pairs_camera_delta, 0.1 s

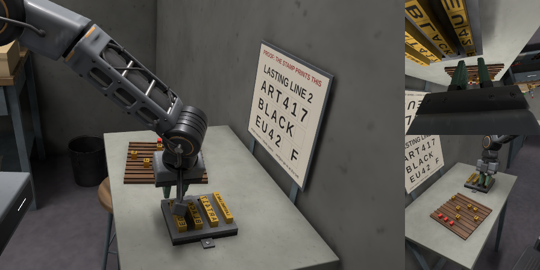R -63 114 752, -18 64 75, -96 6 -28, 23. Camera 1369, 8 -89 -45

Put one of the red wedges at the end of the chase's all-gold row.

position x=+3 y=-20 z=+21 rotation rx=-3.0 ry=+7.4 rz=+4.6
